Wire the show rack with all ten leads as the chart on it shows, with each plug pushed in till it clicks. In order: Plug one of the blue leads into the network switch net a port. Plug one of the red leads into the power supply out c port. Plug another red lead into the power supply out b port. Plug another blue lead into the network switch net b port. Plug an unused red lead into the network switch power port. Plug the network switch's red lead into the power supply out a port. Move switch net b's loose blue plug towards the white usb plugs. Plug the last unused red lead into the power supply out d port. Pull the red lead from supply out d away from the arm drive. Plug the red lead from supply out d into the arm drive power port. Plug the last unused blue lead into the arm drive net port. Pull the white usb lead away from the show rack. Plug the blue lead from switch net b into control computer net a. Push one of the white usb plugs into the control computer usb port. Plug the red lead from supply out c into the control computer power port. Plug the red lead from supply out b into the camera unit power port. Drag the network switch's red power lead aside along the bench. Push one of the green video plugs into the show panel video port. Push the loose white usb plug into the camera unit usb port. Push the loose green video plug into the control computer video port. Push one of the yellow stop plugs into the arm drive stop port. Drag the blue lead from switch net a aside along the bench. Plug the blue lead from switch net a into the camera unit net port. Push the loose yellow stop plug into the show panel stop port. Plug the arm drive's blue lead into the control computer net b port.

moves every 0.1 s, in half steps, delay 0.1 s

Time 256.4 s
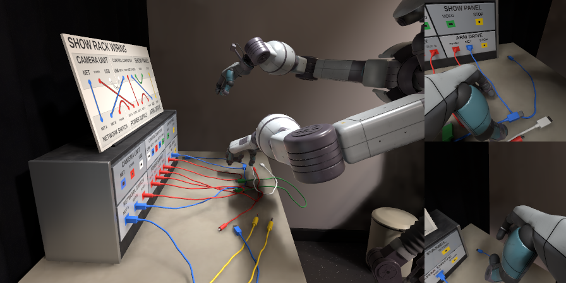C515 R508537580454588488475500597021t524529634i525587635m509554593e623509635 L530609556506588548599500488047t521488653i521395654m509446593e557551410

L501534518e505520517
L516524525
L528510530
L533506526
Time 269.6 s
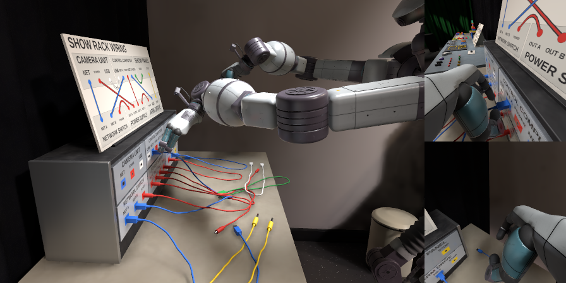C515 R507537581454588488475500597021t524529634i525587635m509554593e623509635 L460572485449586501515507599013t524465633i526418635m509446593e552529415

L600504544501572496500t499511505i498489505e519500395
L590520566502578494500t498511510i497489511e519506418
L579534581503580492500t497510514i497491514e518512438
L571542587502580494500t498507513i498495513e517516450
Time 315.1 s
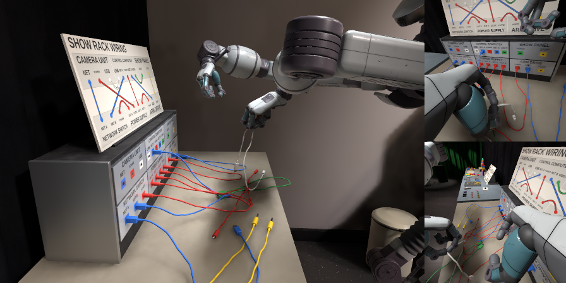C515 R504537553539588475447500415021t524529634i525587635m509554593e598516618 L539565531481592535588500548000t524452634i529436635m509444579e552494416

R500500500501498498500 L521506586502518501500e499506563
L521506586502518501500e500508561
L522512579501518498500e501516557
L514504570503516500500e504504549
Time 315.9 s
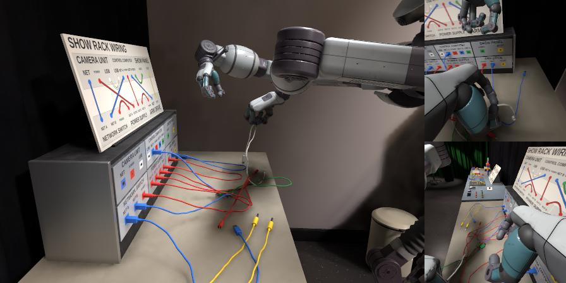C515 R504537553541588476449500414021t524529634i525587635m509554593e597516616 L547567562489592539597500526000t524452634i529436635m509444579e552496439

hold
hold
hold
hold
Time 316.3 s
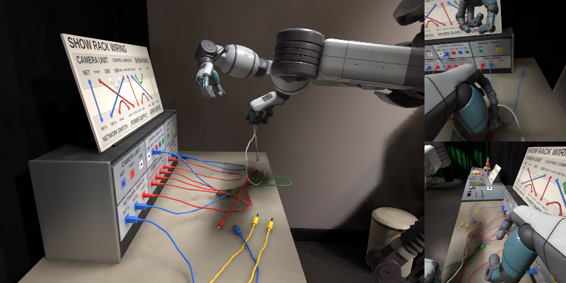C515 R504537553541588476449500414021t524529634i525587635m509554593e597516616 L548567563489591539597500526000t524452634i529436635m509444579e552497440

hold
hold
hold
hold
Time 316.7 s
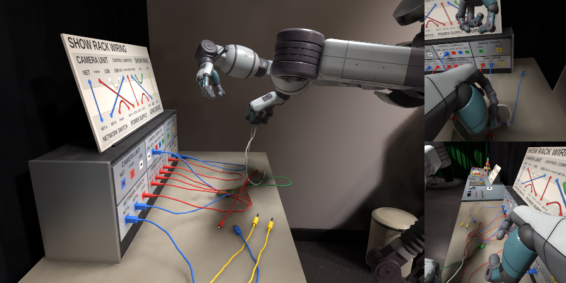C515 R504537553541588476449500414021t524529634i525587635m509554593e597516616 L548567563489591539597500526000t524452634i529436635m509444579e552497440

hold
hold
hold
hold
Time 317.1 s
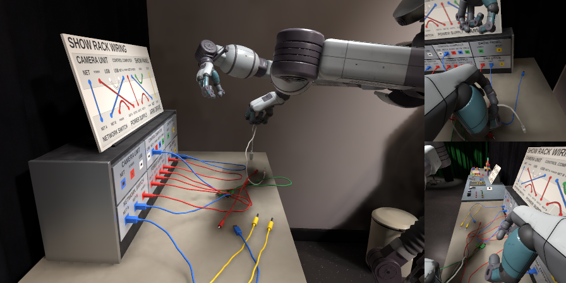C515 R504537553541588476449500414021t524529634i525587635m509554593e597516616 L548567563489591539597500526000t524452634i529436635m509444579e552497440

hold
hold
hold
hold
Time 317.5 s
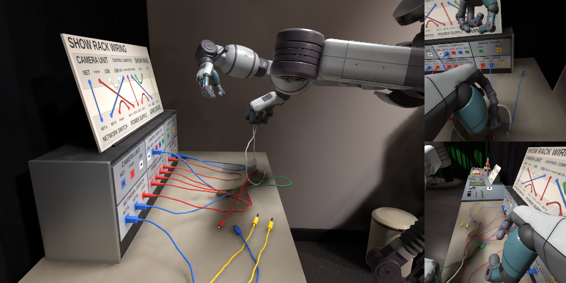C515 R504537553541588476449500414021t524529634i525587635m509554593e597516616 L548567563489591539597500526000t524452634i529436635m509444579e552497440

hold
hold
hold
hold
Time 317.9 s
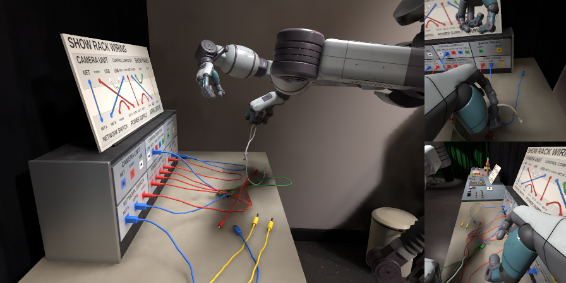C515 R504537553541588476449500414021t524529634i525587635m509554593e597516616 L548567563489591539597500526000t524452634i529436635m509444579e552497440

hold
hold
hold
hold
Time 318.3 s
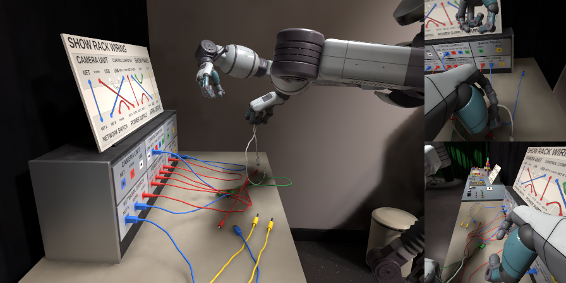C515 R504537553541588476449500414021t524529634i525587635m509554593e597516616 L548567563489591539597500526000t524452634i529436635m509444579e552497440

hold
hold
hold
hold
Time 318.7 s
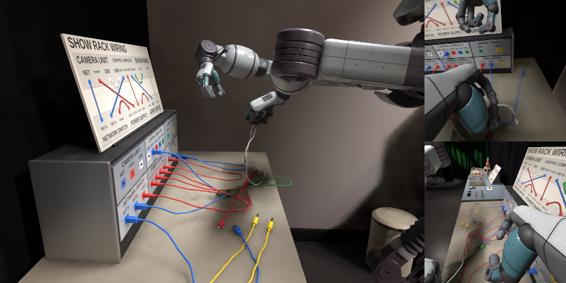C515 R504537553541588476449500414021t524529634i525587635m509554593e597516616 L548567563489591539597500526000t524452634i529436635m509444579e552497440

hold
hold
hold
hold
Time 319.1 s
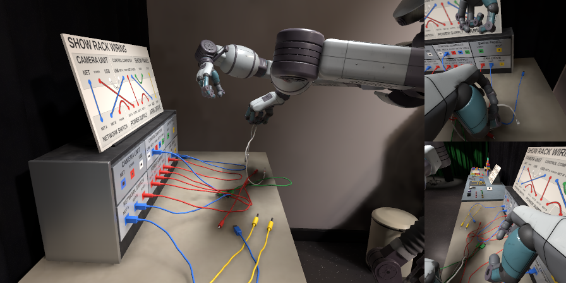C515 R504537553541588476449500414021t524529634i525587635m509554593e597516616 L548567563489591539597500526000t524452634i529436635m509444579e552497440

hold
hold
hold
hold
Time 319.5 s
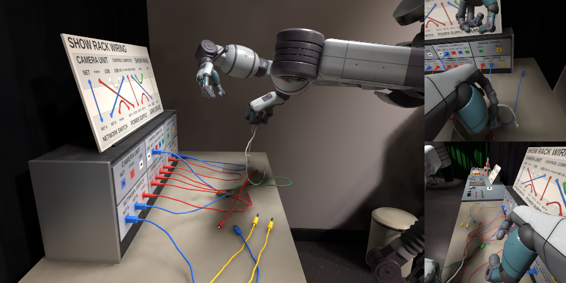C515 R504537553541588476449500414021t524529634i525587635m509554593e597516616 L548567563489591539597500526000t524452634i529436635m509444579e552497440

hold
hold
hold
hold
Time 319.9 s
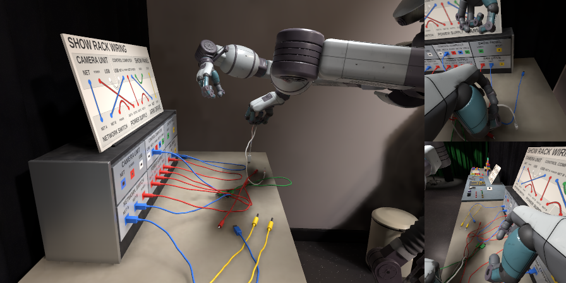C515 R504537553541588476449500414021t524529634i525587635m509554593e597516616 L548567563489591539597500526000t524452634i529436635m509444579e552497440

hold
hold
hold
hold
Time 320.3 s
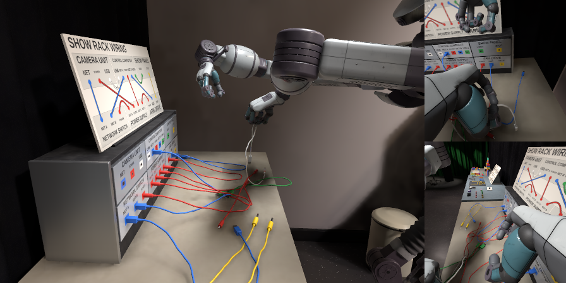C515 R504537553541588476449500414021t524529634i525587635m509554593e597516616 L548567563489591539597500526000t524452634i529436635m509444579e552497440

hold
hold
hold
hold
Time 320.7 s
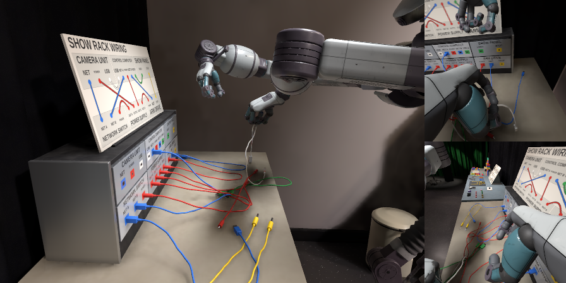C515 R504537553541588476449500414021t524529634i525587635m509554593e597516616 L548567563489591539597500526000t524452634i529436635m509444579e552497440

hold
hold
L502502501500506500500
L506504502501510498500
L513506503501518498500
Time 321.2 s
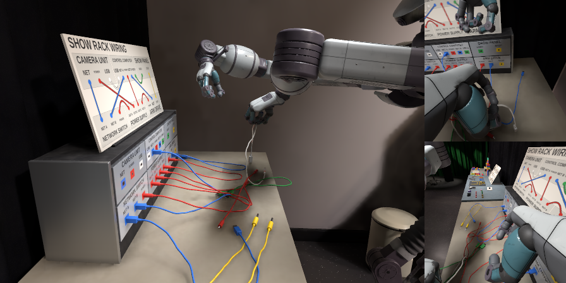C515 R504537553541588476449500414021t524529634i525587635m509554593e597516616 L548567563490591539597500524000t524452634i529436635m509444579e552497439

L518510504500526500500e497498478
L520520501499532502500
L518530496497534500500
L508546486496528499500
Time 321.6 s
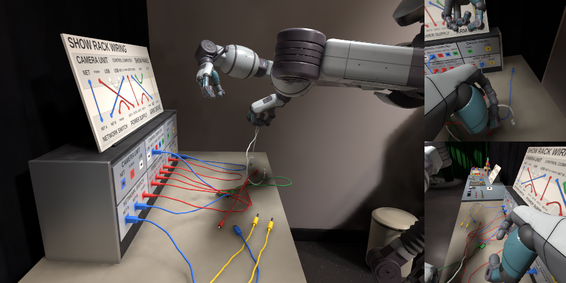C515 R504537553541588476449500414021t524529634i525587635m509554593e597516616 L552570564497592540600500507000t524452634i529436635m509444579e552498435

L498558473494520498500e494524462
L493560464493512499500e496518466
L487556459492508501500e498514470
L486552456492506501500e498514468
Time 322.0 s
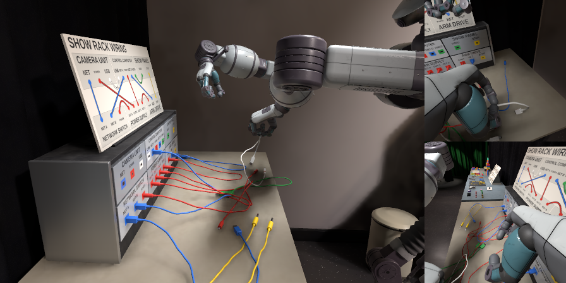C515 R504537553541588476449500414021t524529634i525587635m509554593e597516616 L553582559503593536600500491000t524452634i529436635m509444579e551502428

L486554456492504501500e498518470
L485554458492502501500e499518476
L485554460492502501500e499518479
L487560462492500501500e500526484
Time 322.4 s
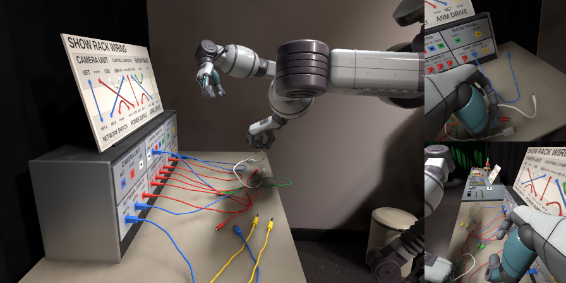C515 R504537553540588476449500414021t524529634i525587635m509554593e597516617 L549593549504595530599500487000t524452634i529436635m509444579e550505422

L486560466492500501500e500526487
L489562468493500499500e501528493
L490562471494500501500e499526492
L490554477496500502500
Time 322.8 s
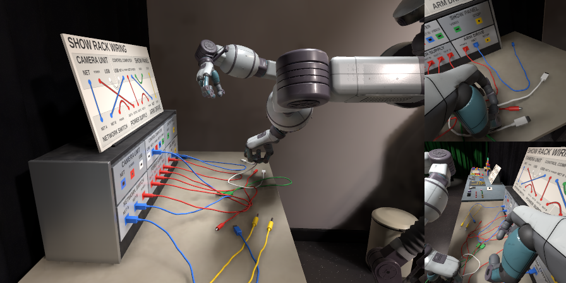C515 R504537553541588476449500414021t524529634i525587635m509554593e597516616 L547606541504597524599500487000t524452634i529436635m509444579e550511419

L493546479494500501500
L496530486
L497518490
hold
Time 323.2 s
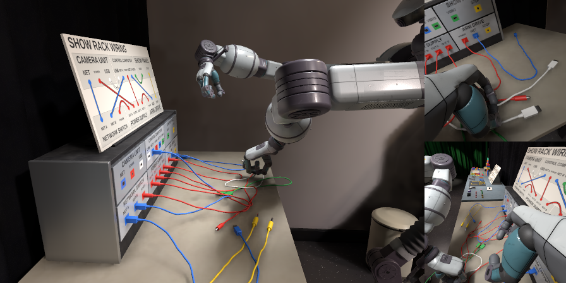C515 R504537553540588476449500414021t524529634i525587635m509554593e597516616 L545617537503598521599500486000t524452634i529436635m509444579e550517417

L498502499
hold
hold
hold
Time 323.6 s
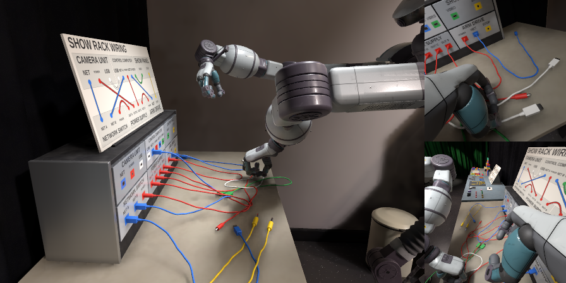C515 R504537553541588476449500414021t524529634i525587635m509554593e597516616 L545617536503598521599500486000t524452634i529436635m509444579e550517417

hold
Lt501491494i500507494m500500503
Lt500501498i498496498m500500507
Lt500508500i498488500m500503511
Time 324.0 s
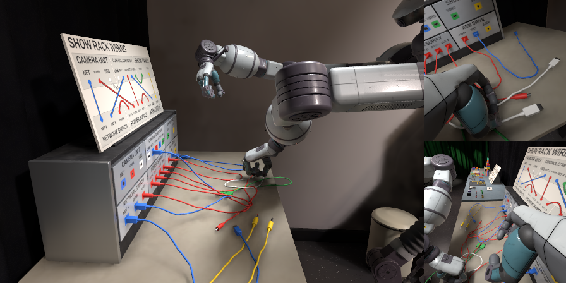C515 R504537553541588476449500414021t524529634i525587635m509554593e597516616 L545617536503598521599500487000t524452634i529435635m509445579e550517417

Lt501509500i499487500m500501506
Lt501509501i499489501m500500503
Lt500504500i499496500m500499505
Lt500501500i500500501
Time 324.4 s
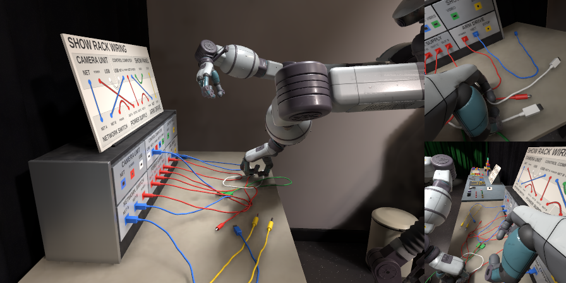C515 R504537553541588476449500414021t524529634i525587635m509554593e597516616 L545617536503598521599500487006t524460633i527422635m509446588e550517417

Lt500501500i499500500
L500492500t500505500i499496500e500488503
L502480501i499495500
L502462507
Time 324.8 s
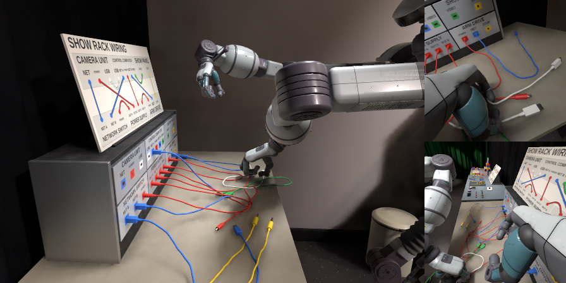C515 R504537553541588476449500414021t524529634i525587635m509554593e597516616 L545617536503598521599500487010t524463633i526421635m509446593e550516417

L503452512e499468507
L503442528e500460523
L505444542e500466533
L504454547e500474536
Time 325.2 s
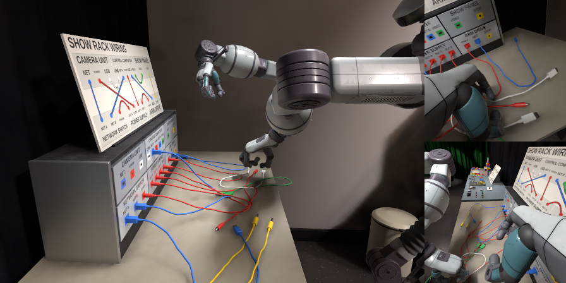C515 R504537553541588476449500414021t524529634i525587635m509554593e597516616 L545607539503598521599500487015t524467633i525417635m509446593e550510419

L503468541e501484537
L502478530
L502488517
hold
